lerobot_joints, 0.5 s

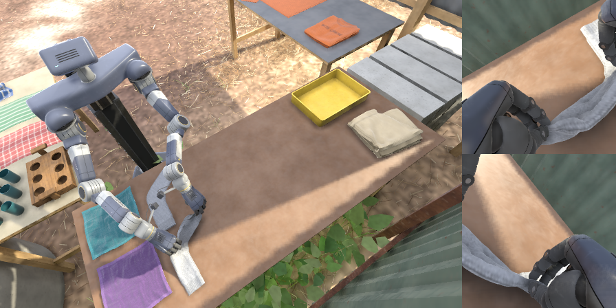R joints 20 66 -45 40 53 -53 -14, 748 -193 858, 11 9 -99, 94 32 13, 0, tips 17 45 122, 22 59 126, 4 59 124, -12 54 122, -27 56 109. L joints -8 70 -48 40 24 -65 42, 709 -36 879, 3 -8 -100, -100 -1 -3, 0, tips 17 -48 121, 23 -58 127, 5 -53 125, -12 -49 121, -28 -51 109. Torso joints 521. Base. Camera 1164 -117 1959, -43 32 -84, 70 70 -9
{"right_j1.pos": 19.6, "right_j2.pos": 65.5, "right_j3.pos": -44.7, "right_j4.pos": 40.4, "right_j5.pos": 52.6, "right_j6.pos": -52.6, "right_j7.pos": -13.9, "right_grip.pos": 0, "right_thumb_x.pos": 17.3, "right_thumb_y.pos": 44.9, "right_thumb_z.pos": 122.1, "right_index_x.pos": 21.9, "right_index_y.pos": 59.4, "right_index_z.pos": 125.6, "right_middle_x.pos": 4.5, "right_middle_y.pos": 58.6, "right_middle_z.pos": 123.9, "right_ring_x.pos": -12.3, "right_ring_y.pos": 54.5, "right_ring_z.pos": 122.0, "right_little_x.pos": -27.5, "right_little_y.pos": 56.0, "right_little_z.pos": 109.1, "left_j1.pos": -8.3, "left_j2.pos": 70.1, "left_j3.pos": -47.9, "left_j4.pos": 39.6, "left_j5.pos": 23.6, "left_j6.pos": -64.6, "left_j7.pos": 42.2, "left_grip.pos": 0, "left_thumb_x.pos": 17.0, "left_thumb_y.pos": -47.5, "left_thumb_z.pos": 121.3, "left_index_x.pos": 22.9, "left_index_y.pos": -58.4, "left_index_z.pos": 126.6, "left_middle_x.pos": 4.8, "left_middle_y.pos": -53.1, "left_middle_z.pos": 124.6, "left_ring_x.pos": -12.4, "left_ring_y.pos": -48.7, "left_ring_z.pos": 121.5, "left_little_x.pos": -27.6, "left_little_y.pos": -50.7, "left_little_z.pos": 109.4, "t1.pos": 520.8, "forward.pos": 0.0, "left.pos": 0.0, "turn_left.pos": 0.0}

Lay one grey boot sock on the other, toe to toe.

{"right_j1.pos": 19.7, "right_j2.pos": 66.0, "right_j3.pos": -44.5, "right_j4.pos": 40.7, "right_j5.pos": 52.5, "right_j6.pos": -53.3, "right_j7.pos": -13.7, "right_grip.pos": 0, "right_thumb_x.pos": 20.3, "right_thumb_y.pos": 76.2, "right_thumb_z.pos": 103.4, "right_index_x.pos": 19.6, "right_index_y.pos": 36.7, "right_index_z.pos": 115.7, "right_middle_x.pos": 4.7, "right_middle_y.pos": 50.6, "right_middle_z.pos": 120.6, "right_ring_x.pos": -12.2, "right_ring_y.pos": 54.6, "right_ring_z.pos": 121.8, "right_little_x.pos": -27.4, "right_little_y.pos": 56.0, "right_little_z.pos": 109.1, "left_j1.pos": -8.3, "left_j2.pos": 70.9, "left_j3.pos": -47.5, "left_j4.pos": 39.7, "left_j5.pos": 23.8, "left_j6.pos": -65.5, "left_j7.pos": 41.8, "left_grip.pos": 0, "left_thumb_x.pos": 20.4, "left_thumb_y.pos": -75.7, "left_thumb_z.pos": 103.9, "left_index_x.pos": 19.1, "left_index_y.pos": -32.0, "left_index_z.pos": 114.4, "left_middle_x.pos": 5.1, "left_middle_y.pos": -43.7, "left_middle_z.pos": 120.0, "left_ring_x.pos": -12.4, "left_ring_y.pos": -48.6, "left_ring_z.pos": 121.5, "left_little_x.pos": -27.5, "left_little_y.pos": -50.7, "left_little_z.pos": 109.4, "t1.pos": 520.9, "forward.pos": 0.0, "left.pos": 0.0, "turn_left.pos": 0.0}
